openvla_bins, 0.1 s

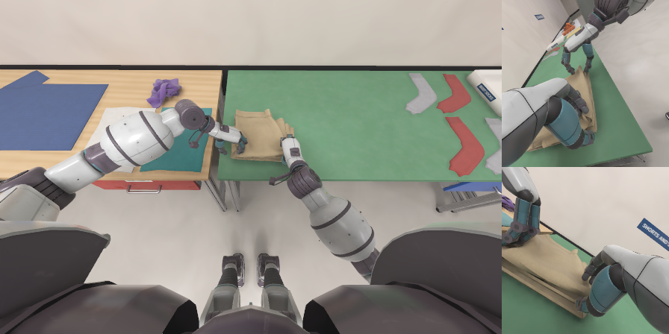R 149 -69 765, 0 -2 100, 0 -100 -2, 41, tips 22 27 153, 30 88 154, 6 89 154. L -85 -72 762, 0 46 89, -99 15 -8, 42, tips 22 -28 153, 30 -88 154, 6 -92 155. Base. Head 0 63. Camera 1514, 0 -45 -89

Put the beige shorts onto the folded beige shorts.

128 128 128 128 128 128 87 128 128 128 128 128 128 128 128 128 128 128 128 128 128 128 87 128 128 128 128 128 128 128 130 128 128 128 128 128 128
